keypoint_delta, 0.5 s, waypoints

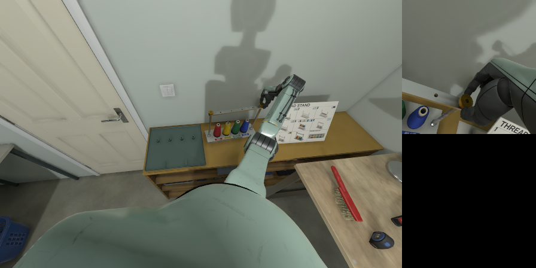R 401 581 667, -1 100 3, 6 -3 100, 12, tips 15 35 149, 25 79 150, 8 54 84, -13 51 74. Base. Head 24 54. Camera 865, 0 81 59, 100 0 0

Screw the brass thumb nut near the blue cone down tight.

R500499500499501492500500507t502495500i499504500m500500499r500500499 B500500500
